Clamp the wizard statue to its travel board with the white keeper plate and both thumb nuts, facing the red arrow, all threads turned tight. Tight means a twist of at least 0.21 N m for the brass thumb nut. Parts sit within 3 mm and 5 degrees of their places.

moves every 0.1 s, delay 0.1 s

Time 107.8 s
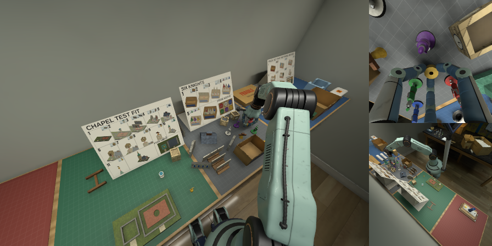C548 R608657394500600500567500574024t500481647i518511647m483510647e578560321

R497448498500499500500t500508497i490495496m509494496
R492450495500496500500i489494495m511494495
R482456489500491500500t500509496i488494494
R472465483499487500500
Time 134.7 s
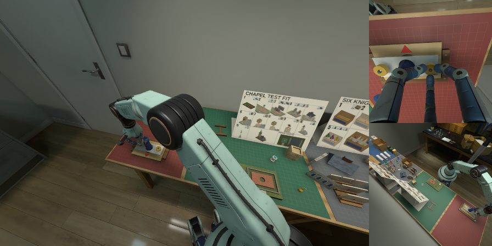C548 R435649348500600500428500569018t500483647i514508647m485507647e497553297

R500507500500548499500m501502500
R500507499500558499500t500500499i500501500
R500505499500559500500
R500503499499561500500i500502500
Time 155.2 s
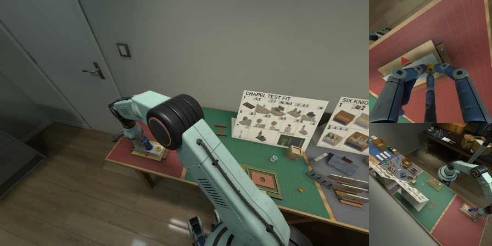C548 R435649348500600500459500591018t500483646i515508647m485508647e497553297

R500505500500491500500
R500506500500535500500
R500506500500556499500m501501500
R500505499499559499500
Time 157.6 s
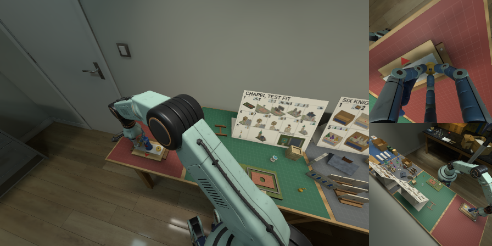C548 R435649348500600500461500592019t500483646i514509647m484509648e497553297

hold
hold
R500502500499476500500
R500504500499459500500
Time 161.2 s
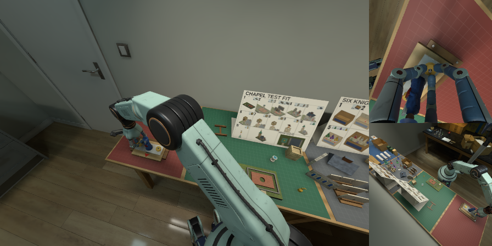C548 R435650348500600500525500597018t500483646i515507647m487511646e497553297

R500497500500446500500i499501500
R500499500500442500500m500499500
R500501500499442500500i500499500
R500504500499449500500m501500499
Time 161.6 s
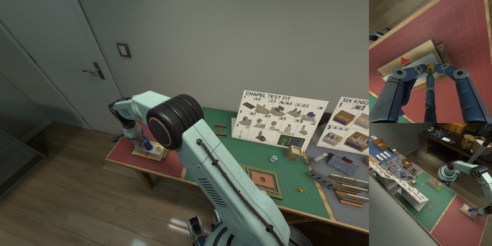C548 R435649348500600500459500591018t500483646i514509647m485508647e497553297

R500506500500491500500
R500506500500535500500
R500506499500556500500
R501505499500560500500i499502500m499499501
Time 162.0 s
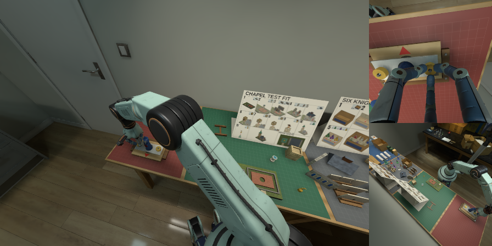C548 R434650348500600500444500583017t500483646i515507646m486509646e496554298

R501503499500560499500
R501501500500553499500i498504501
R500499499500511500500i498503501
R500497499499466500500m497496500
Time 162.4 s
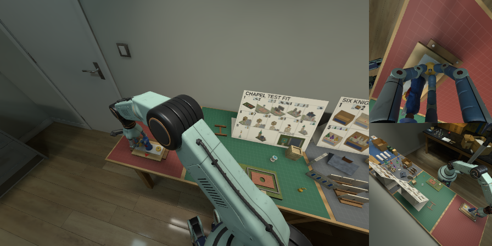C548 R435650348500600500525500597018t500483646i515508646m487511646e497554298

R500497500499446500500i499501500m498497500
R500498500500446501500i500499500m500499500
R500499500500465500500m501501500
R500500500500488500500i501499500
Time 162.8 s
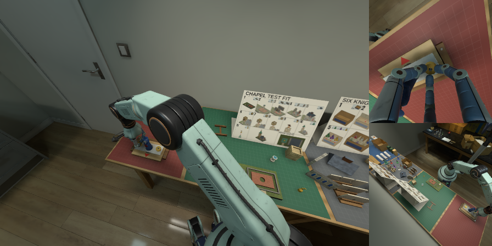C548 R435649348500600500462500592018t500483646i514510647m484507647e497553297

hold
hold
R500499500500494500500t500494500i505503500m495503500
R499499500500488500500t500491500i508504500m492505500
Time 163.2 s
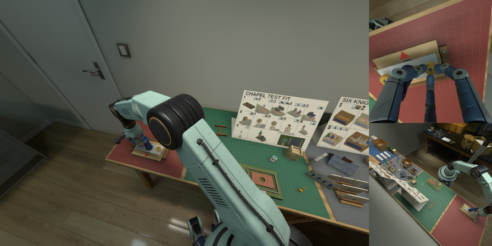C548 R435649348500600500452500588018t500483646i514509647m485508647e497553297

R499500500500487500500
R500500500500487500500
R500500500500489500500
R500501500500492500500
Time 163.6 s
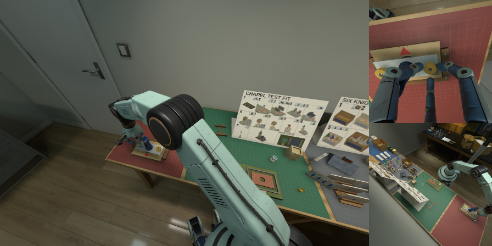C548 R435649348500600500436500577035t500474646i521512647m478513647e497553297

R500504500
R500507500
R500509500
R500508500
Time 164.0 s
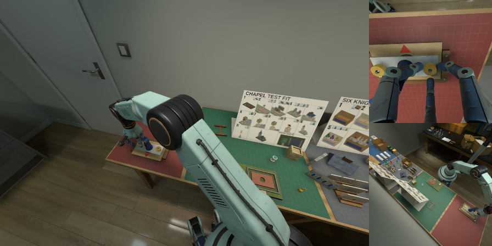C548 R435650348500600500431500572036t500474646i522513647m477513647e497554298

R500505500
hold
hold
hold
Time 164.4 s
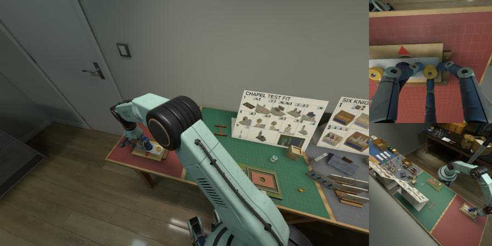C548 R435653348500600500431500572036t500474646i522513647m477513647e496555298

Rt500505500i495497500m505497500
hold
Rt500505500i494497499
Ri494497499
Rt500499500i495497500m501500500
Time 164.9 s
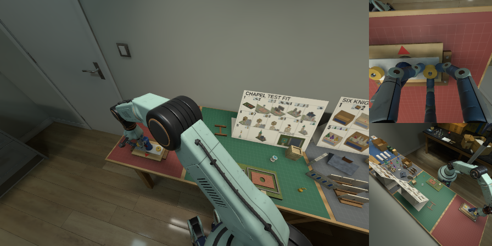C548 R435653348500600500431500572026t500478647i517510647m481511647e496555298

Rt500509496i489494494m512493494
Rt500516492i482489488m521488488
Rt500518492i480488487m523487487
Rm521488488
Rt500516493
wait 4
R499498500
hold
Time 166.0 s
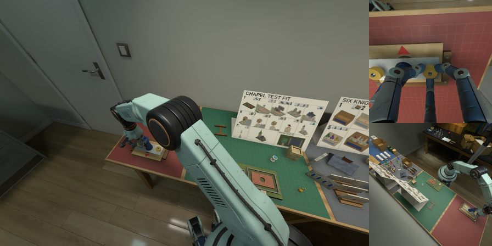C548 R435653348500600500431500572023t500480646i516509646m482509646e496555298

hold
hold
R500500500500501500500
R500501500500502500500
R500501500500505500500
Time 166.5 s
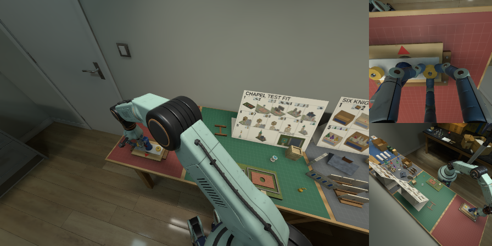C548 R434653348500600500431500573023t500480646i516509646m482509646e496555298

R500501500500509500500
R500501500500512500500t500518491i477487485m523487486
R500501500500514500500t500521490i474486483m525485484
R500500500500515500500t500523488i471486481m527483482
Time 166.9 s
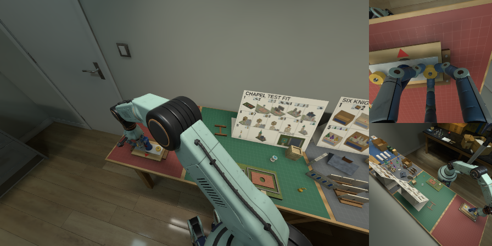C548 R434653348500600500441500580023t500480646i517508646m484511646e496555298

R500500500500516500500t500520489i473489483m523483484
R500500500500516500500t500515493i477493488m517485489
R500500500500515500500i477494488m516483489
R500500500500513500500t500517492i474494486m518480487
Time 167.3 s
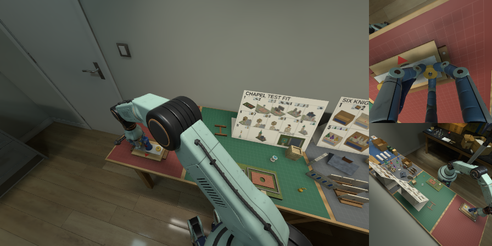C548 R434653348500600500461500592022t500481646i517505646m485513646e496555298

R500500500500510500500t500519490i471493483m521478484
R500500500500506500500t500521488i468492480m523476481
hold
Rt500521489i468493481m522476481
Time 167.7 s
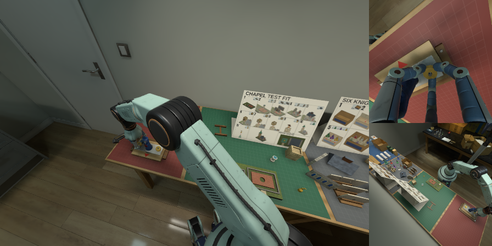C548 R434653348500600500475500597021t500481645i517505646m485513646e496555298

Ri468494481m522475481
hold
hold
R501500500500505500500i468495481m522474481
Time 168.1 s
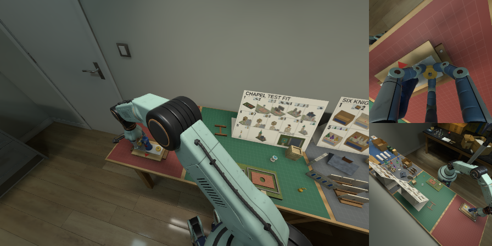C548 R434653348500600500475500597021t500481645i516505646m485513646e496555298

R501500500500511500500
R501500500500515500500
R500500500500517500500i467496481m521473481
R500500500500518500500
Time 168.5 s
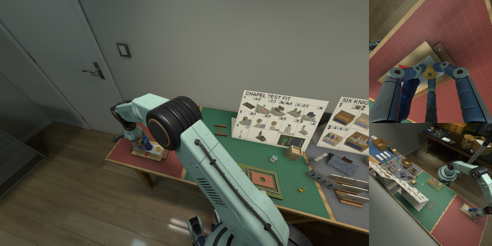C548 R434653348500600500488500599021t500481645i516506646m485513646e496555298

R500500499500518500500
R501500499500516500500
R500500500500513500500t501521489i468498481m521471480
hold
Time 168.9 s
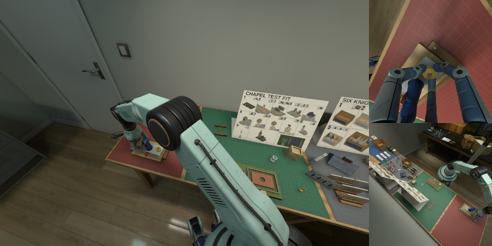C548 R434653348500600500513500599021t500482645i516505646m484513646e496555298

Rt501520489i467500481m521470480
R501500499500502500500
hold
Rt501520489i467501481m520469479
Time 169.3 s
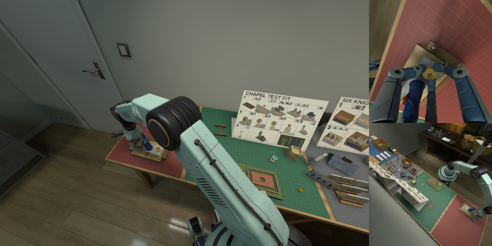C548 R434653348500600500519500598021t500482645i516505645m484513646e496555298

Rt501515492i474498486m519476484
R501498500t500505498i492499497m507492497
R501497500t500499500i501501500m500501500
R500497500t500497500i502502500m498502500
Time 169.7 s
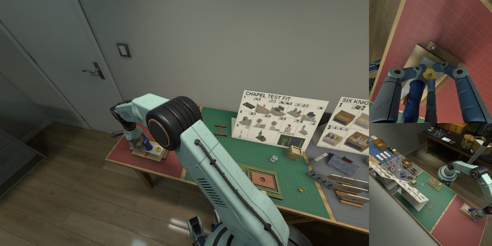C548 R434653348500600500519500598022t500481645i516505646m483513646e496555298

Rt500495500i503503500m496502500
R500499500500500500500t500491500i508508500m492502499
Rt500493501i507509500m493501500
Ri505506501m495500500
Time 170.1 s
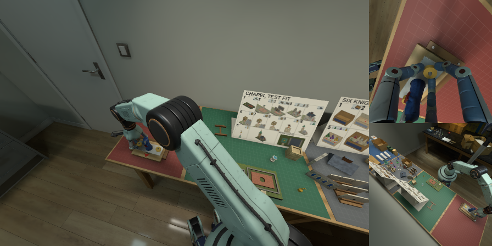C548 R434652348500600500520500598032t500475646i521508646m480515647e496554298

Rm498499500
Ri500501500
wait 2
R500501500
hold
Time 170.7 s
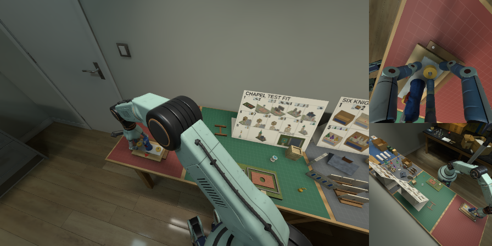C548 R434652348500600500520500598042t500471646i525514646m475515646e496555298

hold
hold
R500493500t500488500i511506500m489506500
R500485500t500486500i512507500m488507500
R500473500
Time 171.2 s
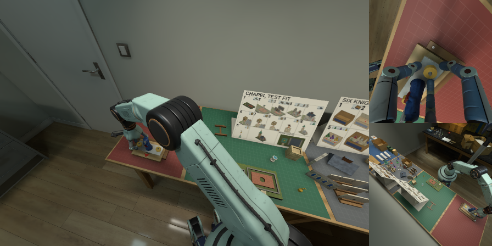C548 R434651348500600500520500598047t500469647i527516646m473516646e496554298

R500462500i505503500
R500455500
R500453500
R500453499
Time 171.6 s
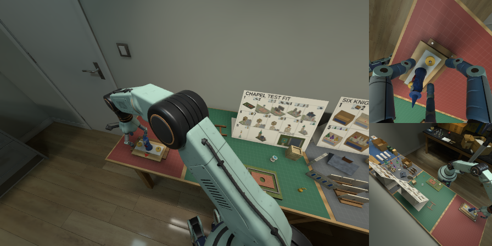C548 R434636348500600500520500598069t500457646i537521646m463521646e499548295

R499452497
R498453491
R497456485
R496464482
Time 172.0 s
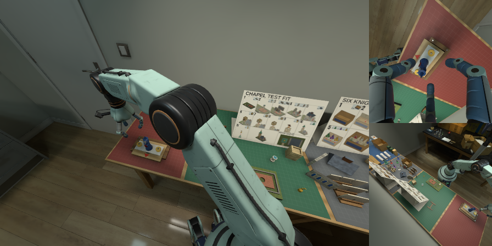C548 R434614346500600500520500598070t500457646i537521646m463522646e501543291

R496471482
R498483489
R499493495
R499498499
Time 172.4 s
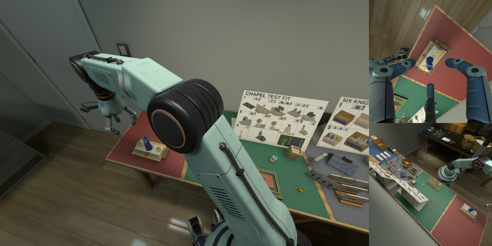C548 R433602339500600500520500598070t500457646i537521646m463522646e503539287

hold
R500500500
hold
hold
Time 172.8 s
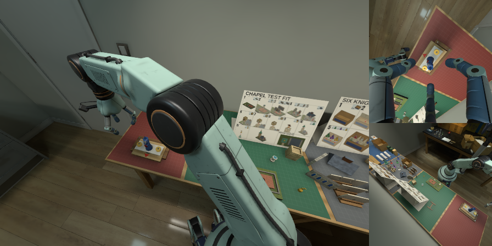C548 R433601339500600500520500598070t500457646i537521646m463522646e502539287

hold
hold
hold
hold
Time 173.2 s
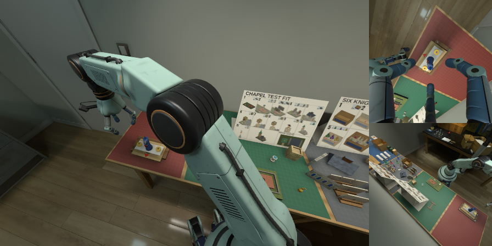C548 R433601339500600500520500598070t500457646i537521646m463522646e502539287

hold
hold
hold
hold
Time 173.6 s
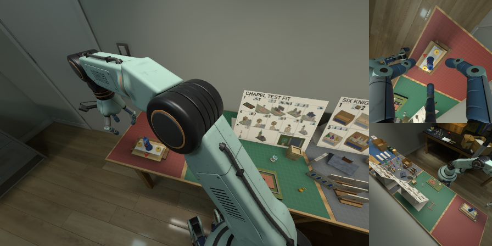C548 R433601339500600500520500598070t500457646i537521646m463522646e502539287

done
